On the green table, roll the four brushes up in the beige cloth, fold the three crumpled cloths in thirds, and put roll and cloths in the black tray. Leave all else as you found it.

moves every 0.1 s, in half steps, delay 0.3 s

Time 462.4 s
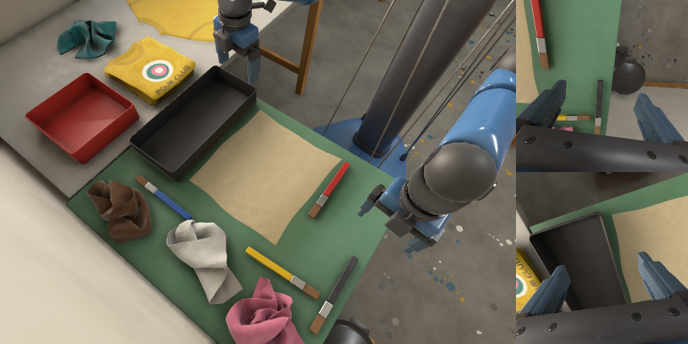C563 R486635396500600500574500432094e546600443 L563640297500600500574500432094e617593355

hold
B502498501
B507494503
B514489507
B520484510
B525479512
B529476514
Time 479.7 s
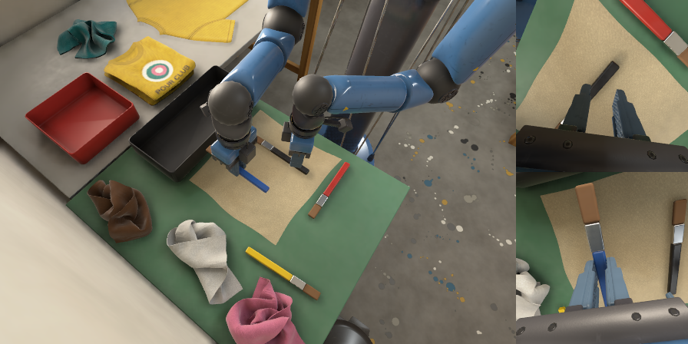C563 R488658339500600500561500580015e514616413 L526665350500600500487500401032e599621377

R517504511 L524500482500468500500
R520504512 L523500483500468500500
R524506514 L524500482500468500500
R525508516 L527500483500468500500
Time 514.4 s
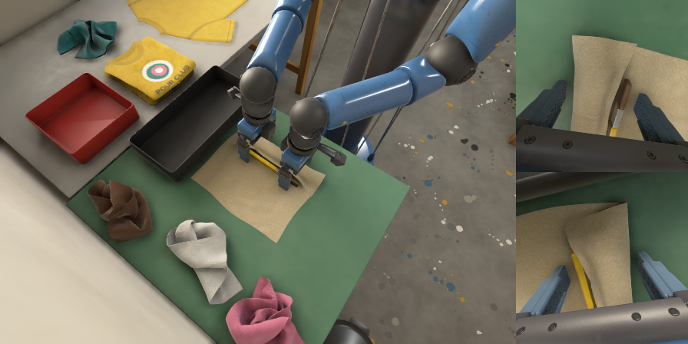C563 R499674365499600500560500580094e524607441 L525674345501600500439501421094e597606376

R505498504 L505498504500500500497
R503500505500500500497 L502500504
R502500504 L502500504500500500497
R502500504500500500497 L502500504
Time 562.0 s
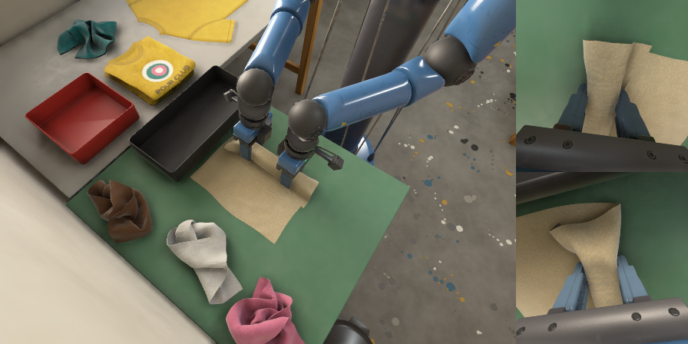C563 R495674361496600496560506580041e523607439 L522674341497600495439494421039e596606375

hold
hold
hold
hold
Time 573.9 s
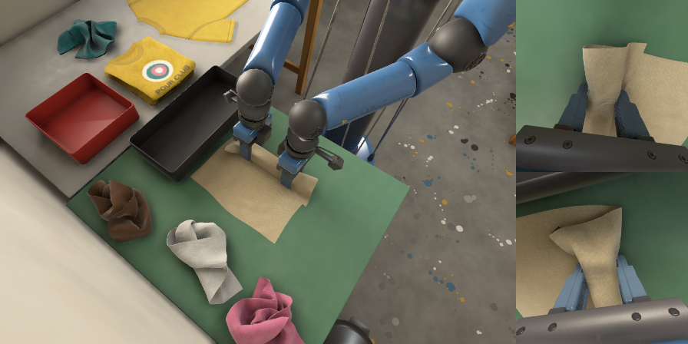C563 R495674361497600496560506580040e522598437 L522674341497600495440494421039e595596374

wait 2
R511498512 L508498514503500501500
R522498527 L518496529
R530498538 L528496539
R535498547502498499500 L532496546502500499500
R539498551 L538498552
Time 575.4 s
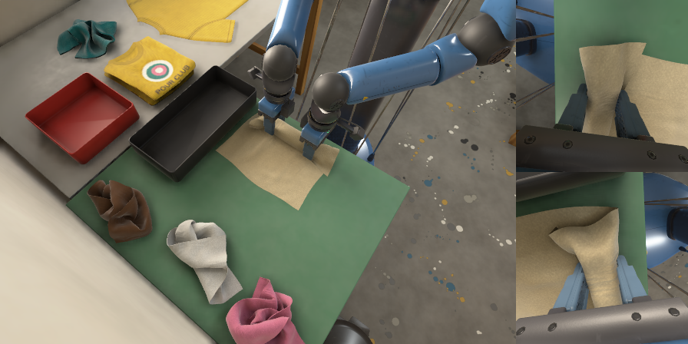C563 R512673383504600506560493579040e528598456 L538673363504600505439507421039e610598381

R497492495521500484500 L494492494523500483500
R497492495521500484500 L495492496523500483500
R498492496521500484500 L497492495521500484500
R497492495522500486500 L497492495521498484500
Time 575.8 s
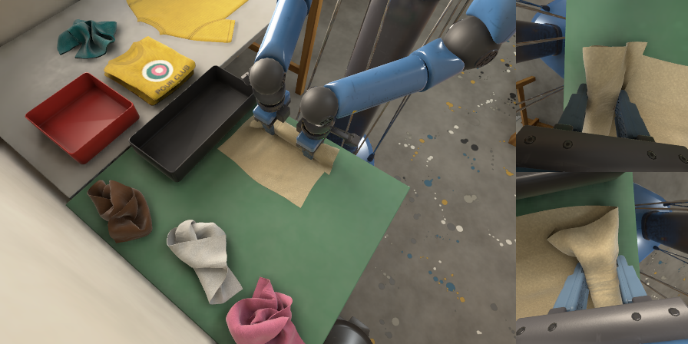C563 R512672383515597521558474577040e526598447 L538672363515597520441525423039e603598379

R497494495522498486500 L497494495521498484500
R497494495521498484500 L495494496523500483500
R495492496521500484500 L495492496524500485500
R495492496519500485500 L495492496522500486500
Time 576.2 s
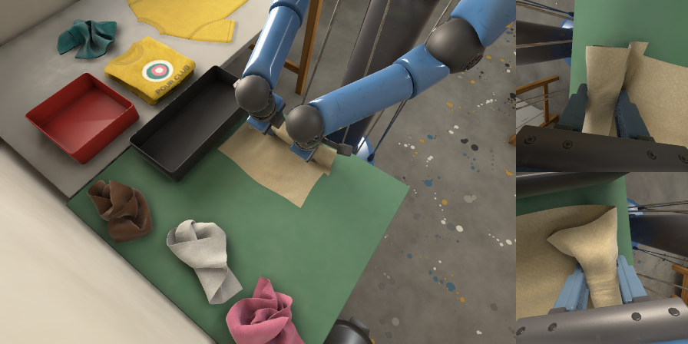C563 R511671382527588538553453570040e520597432 L537671362528589537447546429039e590595372

R497494495519500485500 L497494495521500484500
R498494496521500484500 L497494495521500484500
R498494496519500485500 L497494495519500485500
R498496496511500492500 L498494496513500491500
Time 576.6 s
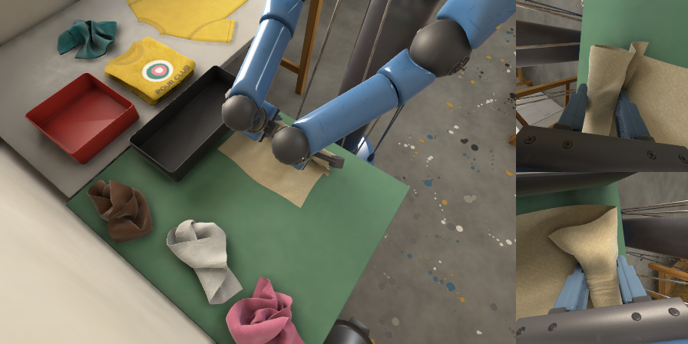C563 R510670381537577551547437561040e515594419 L536670361538577551453564439039e578589364

hold
hold
hold
hold
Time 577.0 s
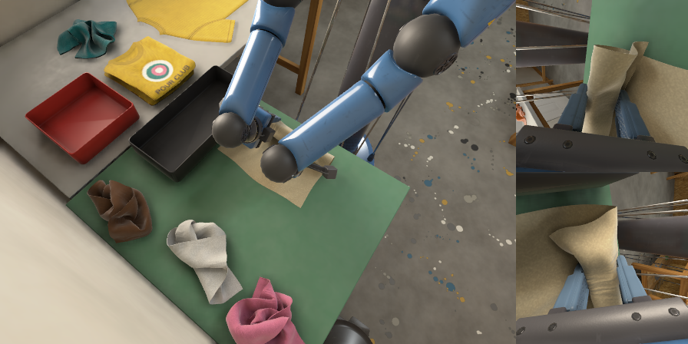C563 R510669380543569558542428555040e511590411 L535669360543569558458572445039e569583358

L501500502
hold
hold
L501500502
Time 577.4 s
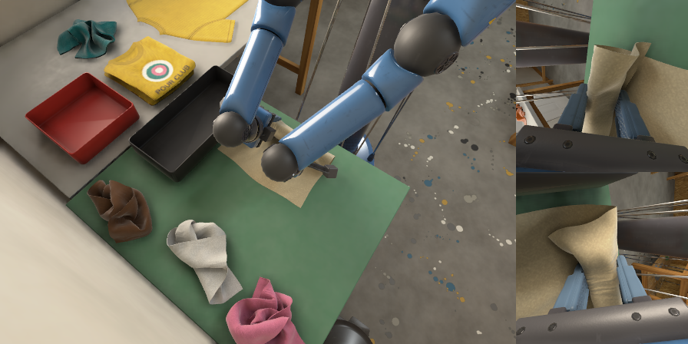C563 R510669380543569558542428555040e511590411 L536669360543569558458572445039e569583358

hold
hold
hold
hold
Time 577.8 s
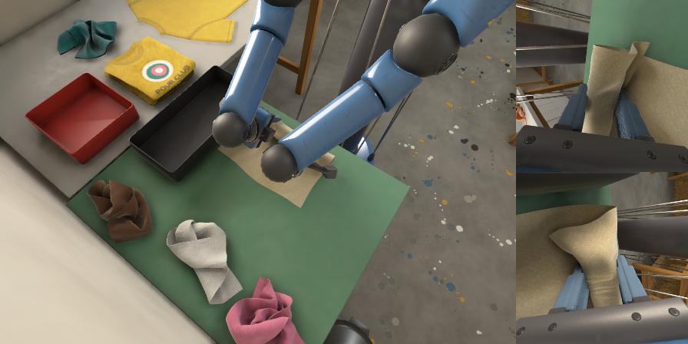C563 R510669380542569558542428555040e511590411 L536669360543569558458572445039e569583358

hold
hold
R500500500500500500506
hold
hold
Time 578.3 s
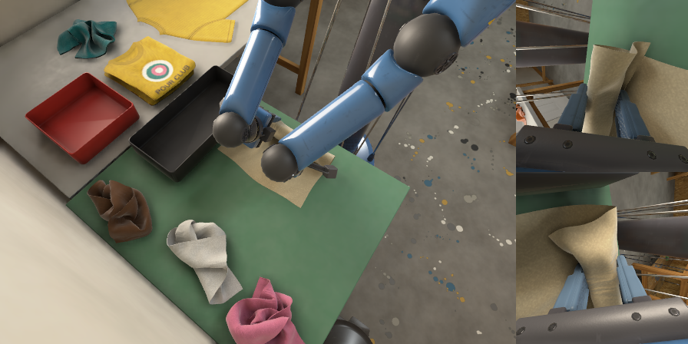C563 R510669380542569558542428555040e511590411 L536669360543569558458572445039e569583358

hold
hold
L500500500499498498497
hold
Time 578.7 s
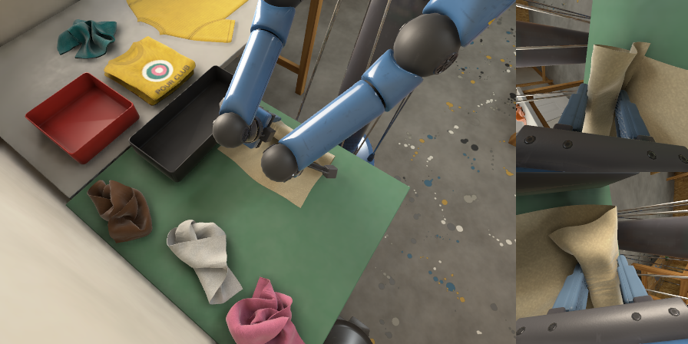C563 R510669380542569558542428555046e511590411 L536669360543569558458572445039e569583358

R501498502
hold
L500498500498500501497
hold
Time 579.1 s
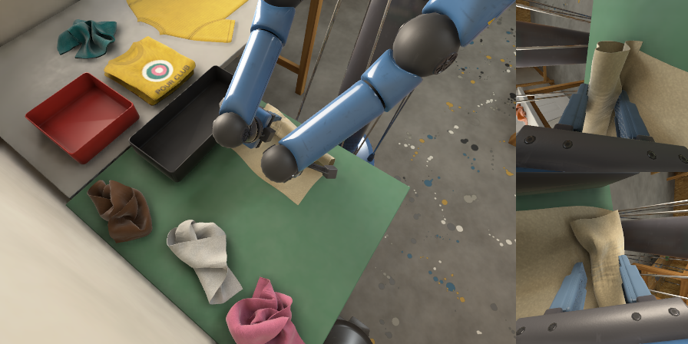C563 R510669380542569558542428555046e511590411 L536669360543569559458573446038e568583358

L500500500499498498497
R500500500
hold
hold
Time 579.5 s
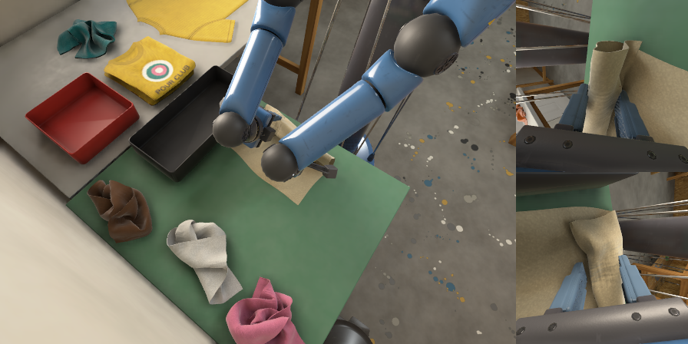C563 R510669380542569558542428555046e511590411 L536669360543569558457572446038e569584358

hold
hold
hold
hold
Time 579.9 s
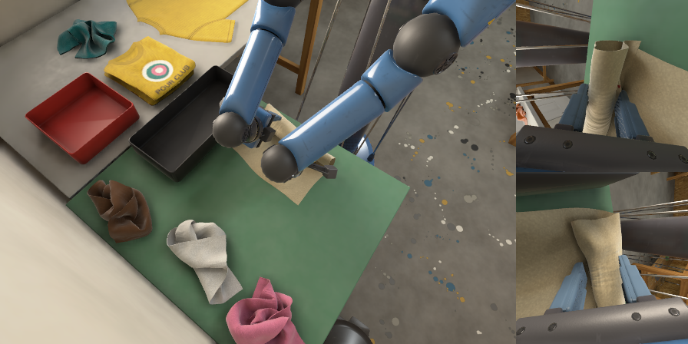C563 R510669380542569558542428555046e511590411 L536669360543569559458573445038e568583358

L500500500500500500497
hold
R500500500500500500504
R499496498496500502500 L500498500497498499500
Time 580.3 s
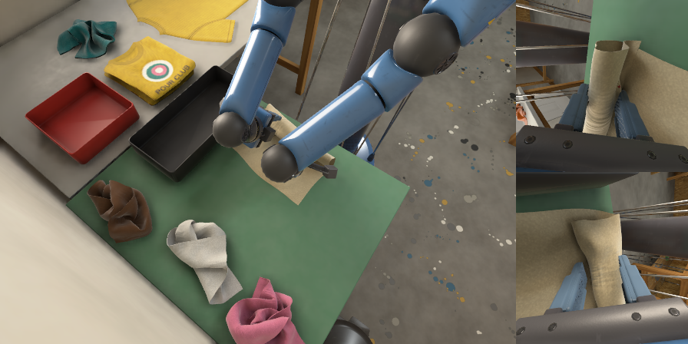C563 R510669380542569558542428555046e511590411 L536669360543569558458573445038e568583358

R496492493491500505510
R493490492487500509500
R493488490483500514506
R492488489477500517500
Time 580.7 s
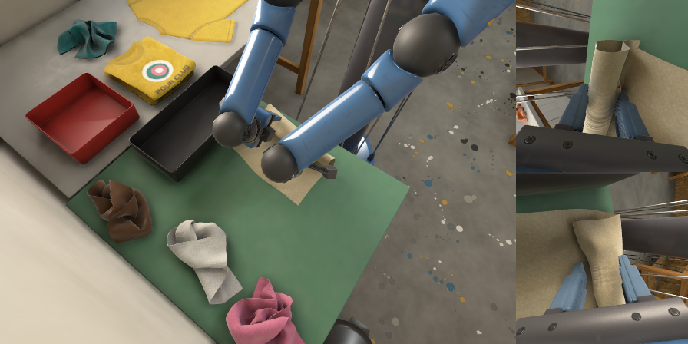C563 R509668379542571557543429556054e512591413 L536669360543569558458572445038e569584358

R492488489474500519503
R494488494474500519500
R498488496474500519500
R500490500474500519500
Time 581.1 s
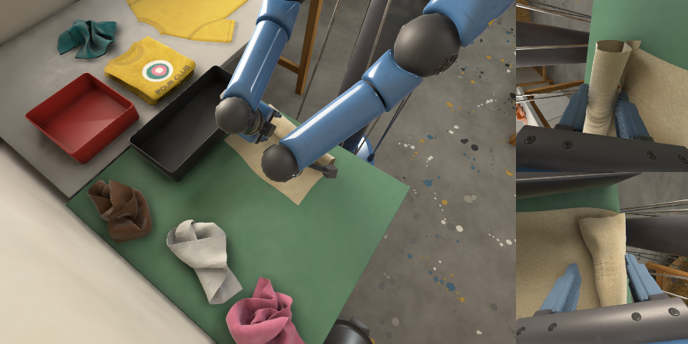C563 R508666377535581547549441564062e515594420 L536669360543569558458572445038e569584358

R503490505476500518500
R504492507476500518500
R506492506476500518503
R507492508476500518500
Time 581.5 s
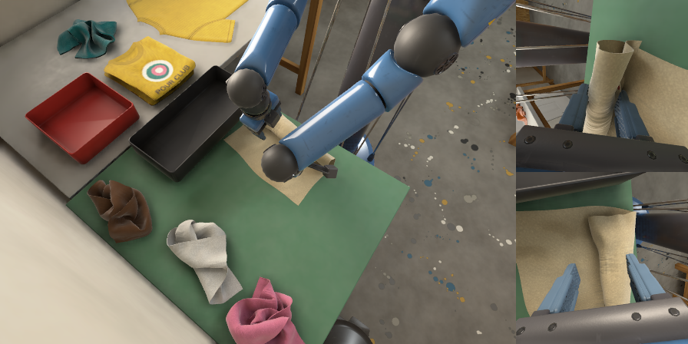C563 R507664376522593529556464574065e521597434 L536669360543569558458572445038e569583358

R507494508474500519500
R504496507474500519500
R503498505476500518500
R502500504475500521500
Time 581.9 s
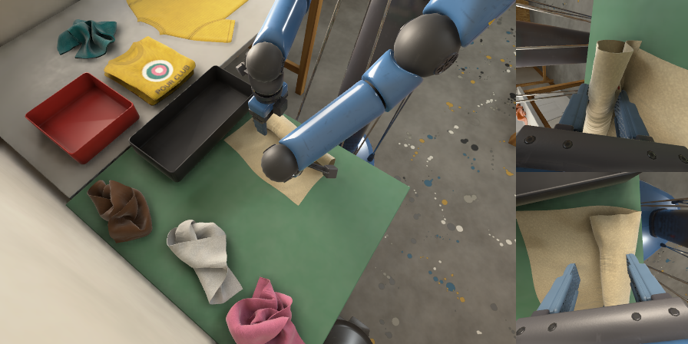C563 R508662378508599511560486579068e526598448 L536669360543569558458572445038e569583358

R502500504473498522497
R502500504470500521500
R501502502470500521500
R501502502472500520500
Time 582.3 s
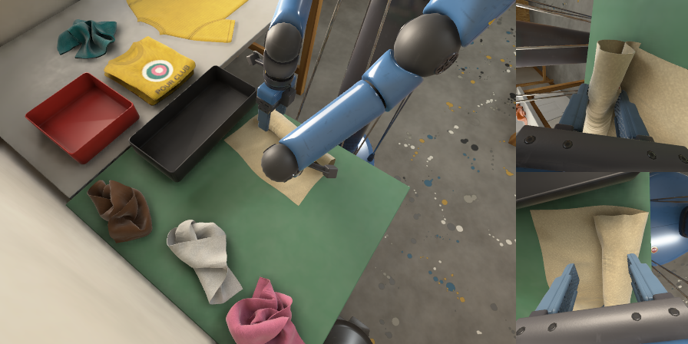C563 R509661379493599492560511579068e529597462 L536669360543569558458572445038e569584358

R501502502474500519500 L500500500500500500497
R503502501476498518497
R503502501480498513500
R499506498485500510497
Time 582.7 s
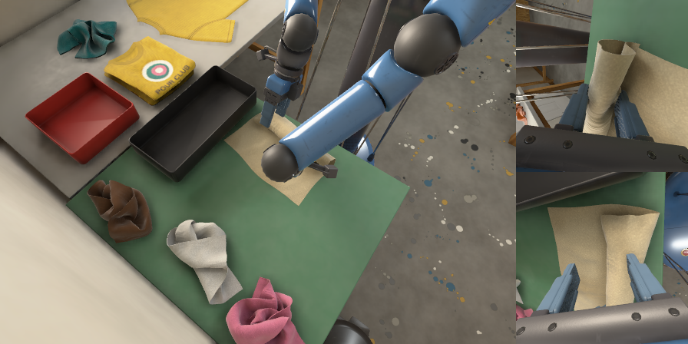C563 R509661379478593470556537574065e527593475 L536669360543569558458572445038e569584358

R494512494489502508500
R493520490490500507497
R491526487490500507500
R490528485494500506496
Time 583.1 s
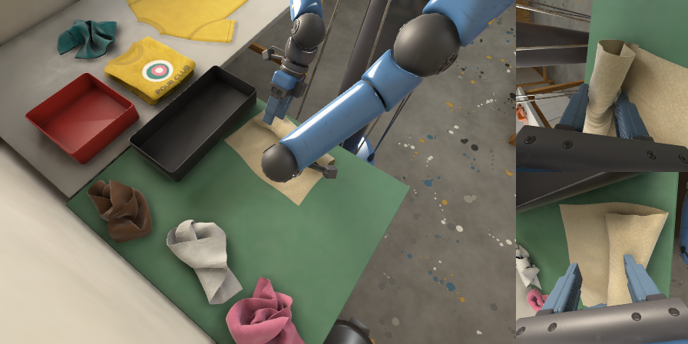C563 R509662379468584457550554568059e523591481 L536669360543569559457572446037e569583358

R491524487495500503500
R493518490
L500498500502500499497
L500500500500500500500
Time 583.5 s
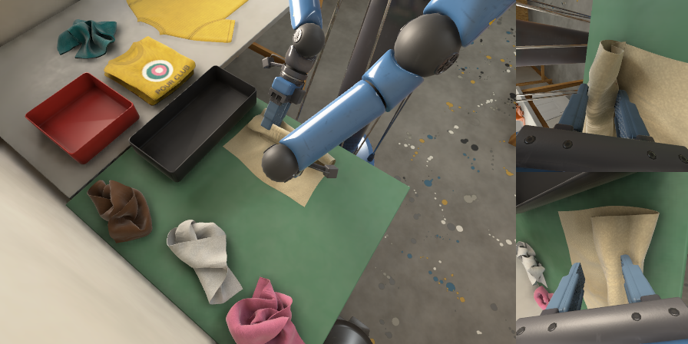C563 R508666377464580451548561564051e522591480 L536669360542570558458572444038e569584358

L500500500500500500497
hold
L500498500500500500497
hold
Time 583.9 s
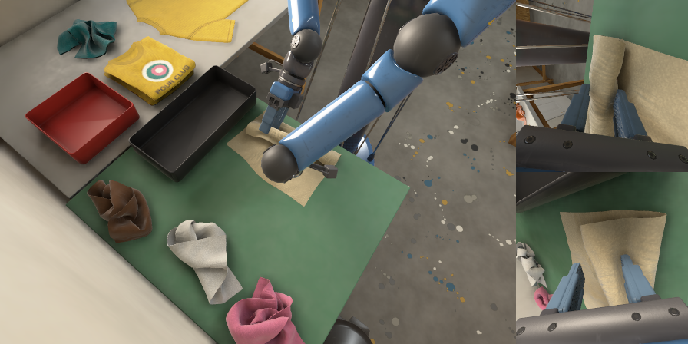C563 R507669376464579450547562563052e523592479 L536669360543569558458572445031e569583358

L500500500500500500497
hold
L500500500500500500497
hold
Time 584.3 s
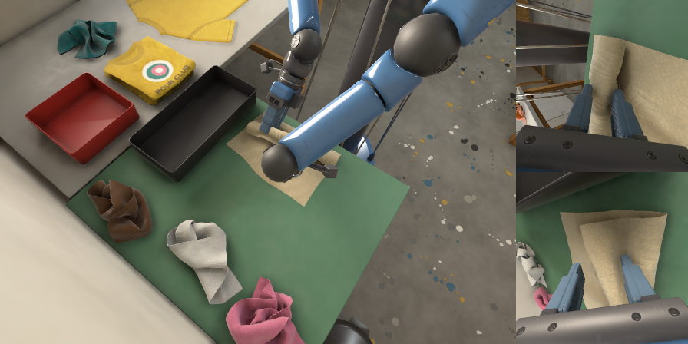C563 R507669376464579450547562563052e523592479 L536669360543569558458572445029e569583358

L500500500500500500497
R500498500 L499498498498500501506
R502488504507500496500 L493492492492500507500
R505478509513500491504 L491486487483500511517
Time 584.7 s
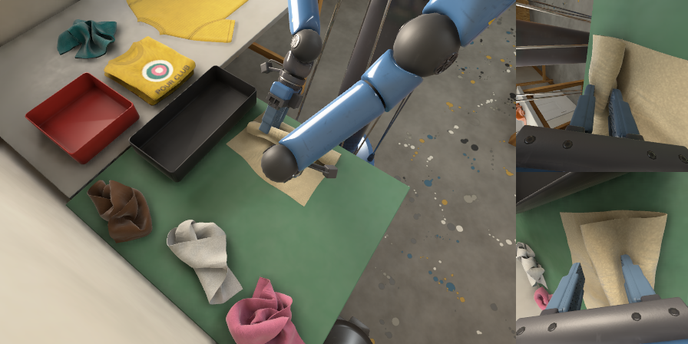C563 R507669376464579450547562563052e523592479 L536669360543569558459572445023e568583358

R507478510514500488500 L493484490479500516500
R507480508517500489509 L497484495477500517515
R506482506520500487500 L502484499476500518500
R502486508521500484508 L504484500476500518511
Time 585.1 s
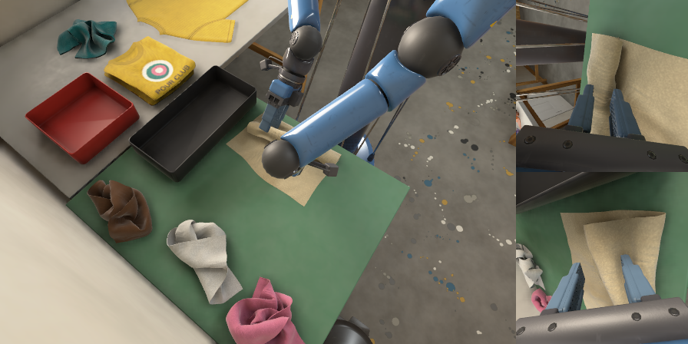C563 R507666376466582454549557566052e524592479 L534667358539575554455567440032e574587361

R501486506521500484500 L507486501476500518500
R501486506521500484508 L507486501474500519512
R500488509523500483500 L508486502474500519500
R500488509524500485507 L509486504474500519511
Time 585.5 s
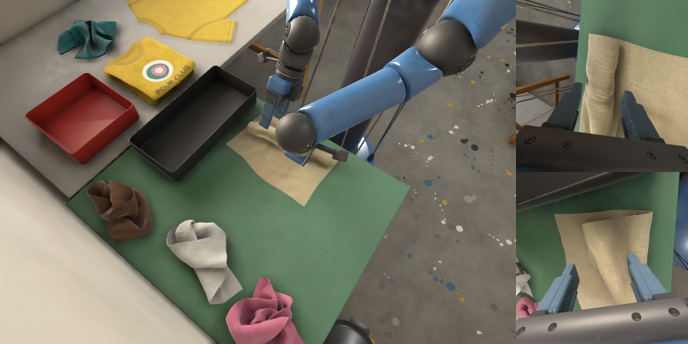C563 R508663378476591466555542573069e527593476 L534664358528588539447548430058e587594370

R499490507522500486500 L508488502476500518500
R498492508519500485507 L508490502477500517508
R498494508518500488500 L508490502481500515500
R498494505515500490503 L508492502484500513505
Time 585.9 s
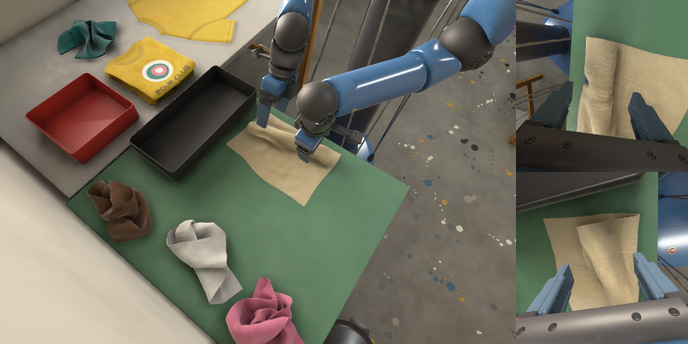C563 R508660380487598482558522578084e529595469 L536661358515597520442525422081e601597377

R499496503511500492500 L508494502487500509500
R497498504511500494500 L505496502490500507500
R499498503 L503498501
hold
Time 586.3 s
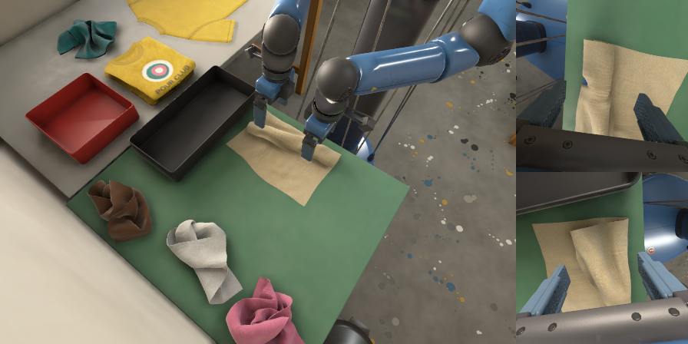C563 R508658382497600495560505580094e529597462 L538658359503600505440506420094e612598382

hold
hold
hold
R488498486500502500497 L489498483500500500497
R476498472501504497500 L476496465
